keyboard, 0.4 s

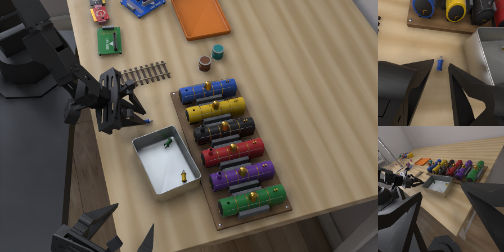R -61 669 259, 42 36 83, 88 6 -48, 66. L -72 810 560, 64 77 6, 9 0 -100, 26. Camera 836, 4 83 55, 100 -5 0

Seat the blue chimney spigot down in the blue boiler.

L> f5 q1 x4
